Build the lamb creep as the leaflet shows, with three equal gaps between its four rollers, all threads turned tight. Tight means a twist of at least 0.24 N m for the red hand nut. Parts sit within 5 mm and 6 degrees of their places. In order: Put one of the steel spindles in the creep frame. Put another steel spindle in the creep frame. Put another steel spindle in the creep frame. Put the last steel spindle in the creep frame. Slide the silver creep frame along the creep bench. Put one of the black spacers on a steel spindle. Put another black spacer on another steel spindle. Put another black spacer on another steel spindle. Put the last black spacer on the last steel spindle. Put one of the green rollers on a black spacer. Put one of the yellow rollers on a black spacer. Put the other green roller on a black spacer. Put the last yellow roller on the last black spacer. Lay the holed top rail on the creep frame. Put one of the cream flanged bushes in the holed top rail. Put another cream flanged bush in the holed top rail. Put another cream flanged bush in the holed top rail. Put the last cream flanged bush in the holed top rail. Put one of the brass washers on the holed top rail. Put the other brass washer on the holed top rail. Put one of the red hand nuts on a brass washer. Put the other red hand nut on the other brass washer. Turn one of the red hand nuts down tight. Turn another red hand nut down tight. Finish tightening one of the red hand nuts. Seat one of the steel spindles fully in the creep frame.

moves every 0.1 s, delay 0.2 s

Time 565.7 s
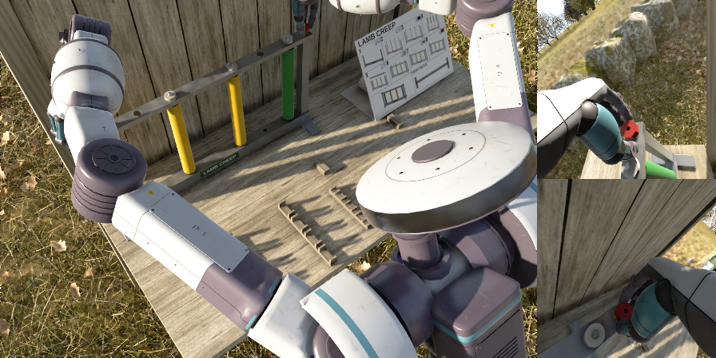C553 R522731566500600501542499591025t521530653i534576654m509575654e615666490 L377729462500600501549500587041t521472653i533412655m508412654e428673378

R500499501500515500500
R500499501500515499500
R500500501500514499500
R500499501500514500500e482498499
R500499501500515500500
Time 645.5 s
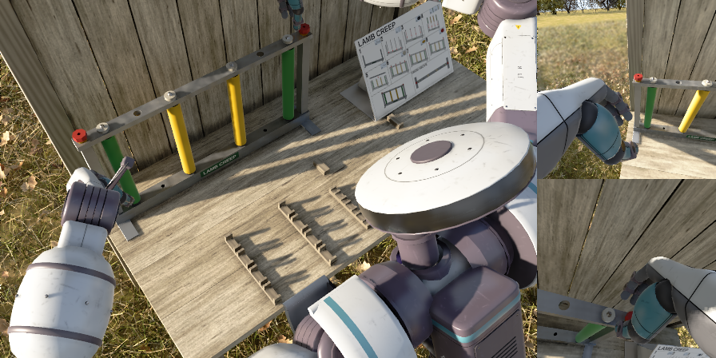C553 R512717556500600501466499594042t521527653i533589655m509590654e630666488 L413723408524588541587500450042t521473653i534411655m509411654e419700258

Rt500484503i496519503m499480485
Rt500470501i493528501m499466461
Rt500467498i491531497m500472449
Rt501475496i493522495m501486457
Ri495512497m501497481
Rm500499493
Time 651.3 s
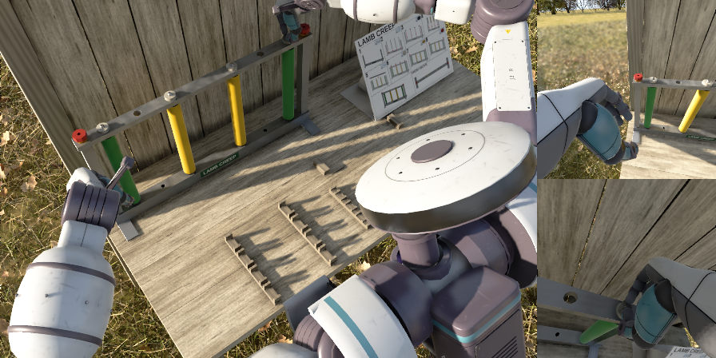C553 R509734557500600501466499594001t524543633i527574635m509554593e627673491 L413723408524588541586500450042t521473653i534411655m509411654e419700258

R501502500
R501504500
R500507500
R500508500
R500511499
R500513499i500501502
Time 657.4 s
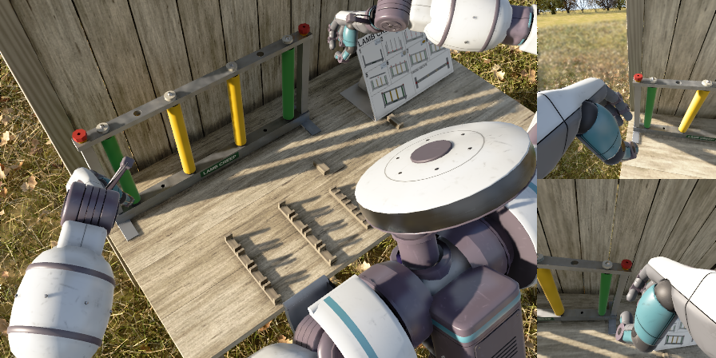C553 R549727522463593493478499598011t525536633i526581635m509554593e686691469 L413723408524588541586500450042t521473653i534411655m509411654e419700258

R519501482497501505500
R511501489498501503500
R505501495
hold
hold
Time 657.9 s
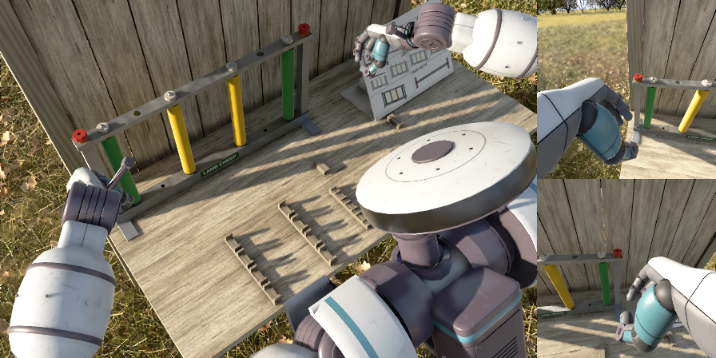C553 R558727513454589491481500598011t525536633i526581635m509554593e698700459 L413723408524588541586500450042t521473653i534411655m509411654e419700258

hold
hold
hold
hold
hold
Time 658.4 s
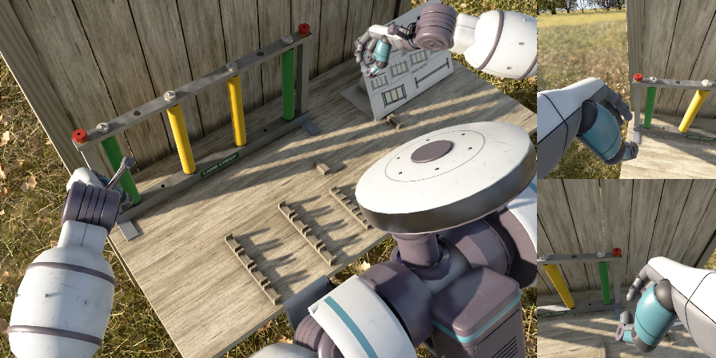C553 R558728513455589491481501598011t525536633i526581635m509554593e698700459 L413723408524588541586500450042t521473653i534411655m509411654e419700258

hold
hold
hold
hold
hold
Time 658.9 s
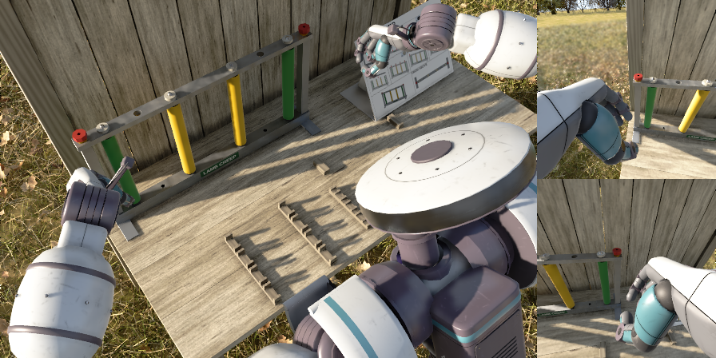C553 R558728513455589491481501598011t525536633i526581635m509554593e698700459 L413723408524588541586500450042t521473653i534411655m509411654e419700258

done
